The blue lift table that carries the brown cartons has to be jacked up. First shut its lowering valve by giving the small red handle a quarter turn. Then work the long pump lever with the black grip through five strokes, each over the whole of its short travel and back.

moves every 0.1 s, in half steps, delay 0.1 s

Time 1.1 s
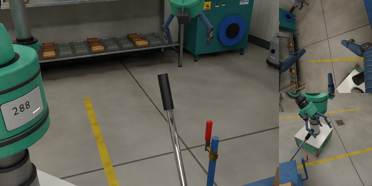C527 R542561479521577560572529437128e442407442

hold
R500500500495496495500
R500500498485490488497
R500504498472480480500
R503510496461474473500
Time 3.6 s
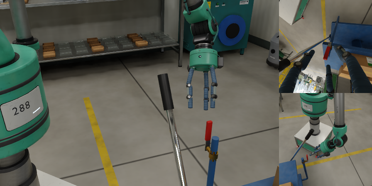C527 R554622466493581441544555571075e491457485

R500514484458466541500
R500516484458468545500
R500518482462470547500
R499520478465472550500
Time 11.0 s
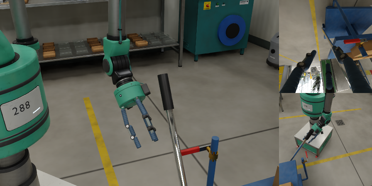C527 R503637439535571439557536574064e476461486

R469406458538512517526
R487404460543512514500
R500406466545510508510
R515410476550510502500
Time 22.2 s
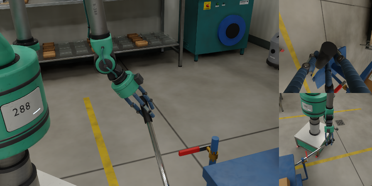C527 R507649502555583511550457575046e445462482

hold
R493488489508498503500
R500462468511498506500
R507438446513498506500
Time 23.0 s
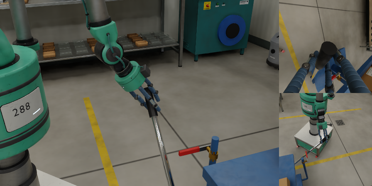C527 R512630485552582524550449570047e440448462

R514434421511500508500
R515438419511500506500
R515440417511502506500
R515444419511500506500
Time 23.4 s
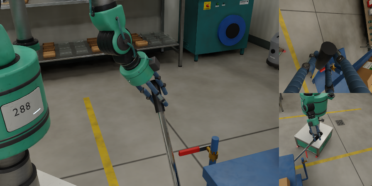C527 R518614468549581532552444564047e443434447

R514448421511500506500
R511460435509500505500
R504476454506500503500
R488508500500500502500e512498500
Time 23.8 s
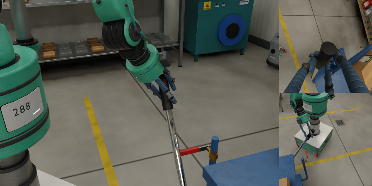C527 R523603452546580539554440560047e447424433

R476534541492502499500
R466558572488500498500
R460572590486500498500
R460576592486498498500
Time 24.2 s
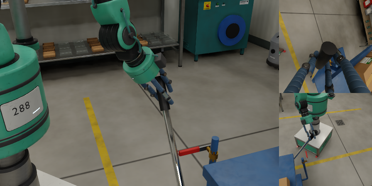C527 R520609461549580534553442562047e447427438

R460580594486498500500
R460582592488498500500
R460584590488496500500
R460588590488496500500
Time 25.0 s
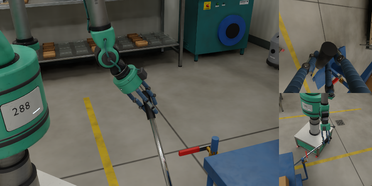C527 R509641495554583515550454573047e444453471

R474556547496496501500
R485514510503496504500
R497472477509496505500e481472447
R505442448515496506500e467452413
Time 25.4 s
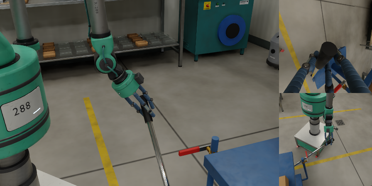C527 R508647500555583513549456575047e447461482

R509430435515498506500
R511426429515500506500
R512428425513500506500
R512430423513500506500
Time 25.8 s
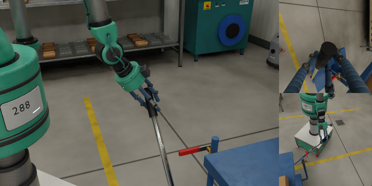C527 R512630486552582523550449570047e441448463

R512432421513500508500
R515436419511500508500
R515440417511502506500
R515444417511502506500
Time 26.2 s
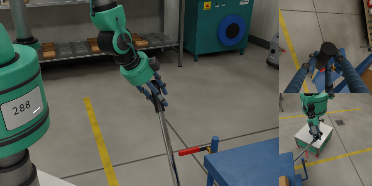C527 R518615468548581532552444565047e444434447

R515448419511500506500
R509460433509500505500
R502476454506500503500
R488508500500500502500
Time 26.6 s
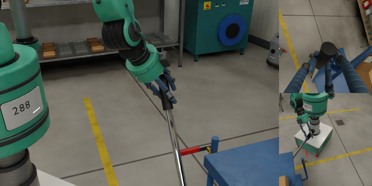C527 R523603452547580539554440559047e448423433

R477534539492502501500
R466558572488500498500
R460572590486500498500
R460576592486498498500
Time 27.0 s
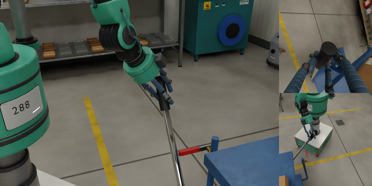C527 R521608459548580535553441561047e447427438

R460580594486498500500
R460582592488498500500
R460584592488496500500
R460588590488496500500
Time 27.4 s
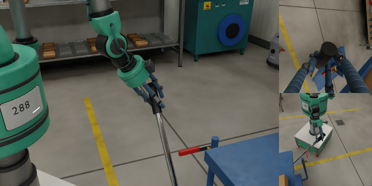C527 R514624479552582524552448568047e442439454

R460590588490496499500
R463590584490496499500
R463590580490496499500
R467576564492496499500
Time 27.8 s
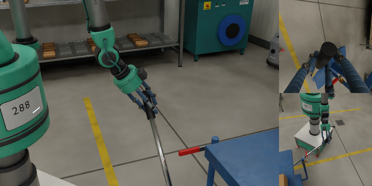C527 R509641495554583515550454573047e443453471

R474558547
R485514510504496503500
R495474477509496505500
R504442450515496506500
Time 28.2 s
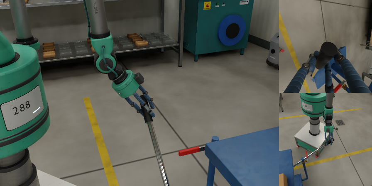C527 R508647500555583513550455575047e446461481

R508430437515498506500
R511428429515500506500
R512428425513500506500
R512432423513500508500
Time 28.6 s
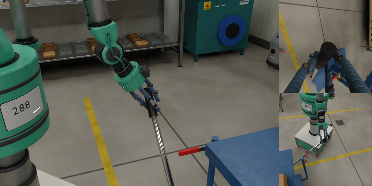C527 R512633488552582522550450571047e441448463

R512434423511500508500
R513438419511500506500
R515440419511500506500
R515444417511500506500
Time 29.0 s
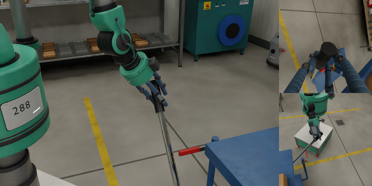C527 R518615469549581532552444564047e443434448

R512448421511500506500
R509460435509500505500
R502474452505500505500
R495490475504500503500
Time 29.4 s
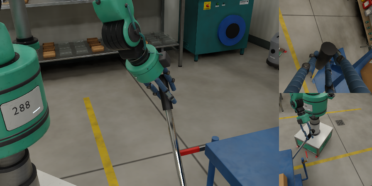C527 R523603453546580538553440560047e448424434

hold
hold
R491500493500500502536
hold
hold
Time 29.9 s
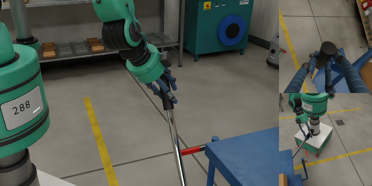C527 R523603452547579539553439559047e448423432

hold
hold
R498500498500500502500
hold
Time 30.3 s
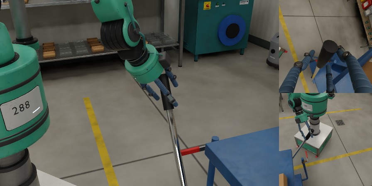C527 R522603451546580539554440559083e448423431

hold
R498496500500500500527
R493484493
R484466486500500500540
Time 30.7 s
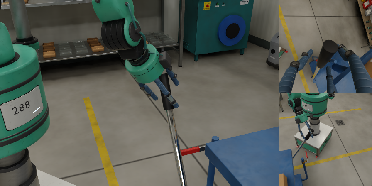C527 R522603451546580539554440559085e448423431

R475446479500500500540
R469430474500500500532
R469420472
R471416474
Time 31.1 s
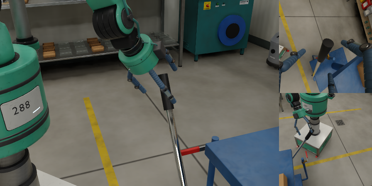C527 R517592447546580539554440559128e439414430

R475414479
R478416483
R485428488e433460516
R493448493
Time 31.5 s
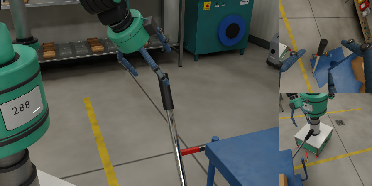C527 R512577442546580539554440559128e424401432

R496472497
R500490500
hold
hold
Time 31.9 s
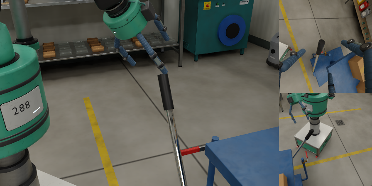C527 R510568441546580539554440559128e417398434

hold
hold
hold
hold
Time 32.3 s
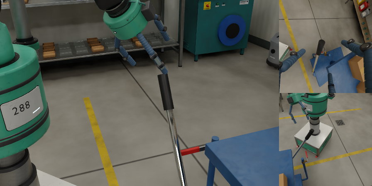C527 R510568441546580539554440559128e417398434

hold
hold
hold
hold
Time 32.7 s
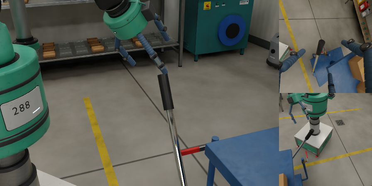C527 R510568441546580539554440559128e417398434

done
